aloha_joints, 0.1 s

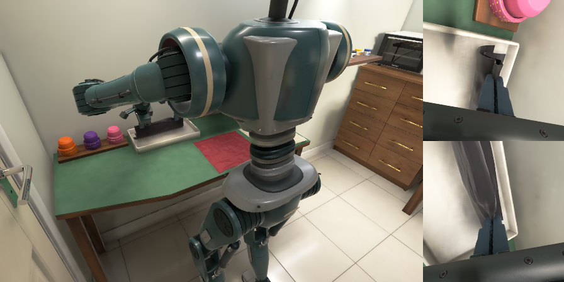R joints 86 -7 -134 57 -102 43 -5, 597 11 819, 46 -1 -89, 88 -4 46, 2. L joints 66 34 -93 78 48 -53 -32, 601 190 824, 48 -1 -88, 88 -3 48, 2. Torso joints 445. Base. Camera -383 434 1374, 70 -46 -55, -54 -84 2
[1.158, 0.590, -1.617, 1.354, 0.837, -0.921, -0.565, 0.02, 1.497, -0.119, -2.347, 0.993, -1.782, 0.742, -0.092, 0.02, 0.445, 0.000, 0.000, 0.000]

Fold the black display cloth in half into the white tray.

[1.141, 0.599, -1.623, 1.373, 0.810, -0.915, -0.539, 0.03, 1.484, -0.113, -2.341, 1.008, -1.810, 0.747, -0.070, 0.03, 0.445, 0.000, 0.000, 0.000]
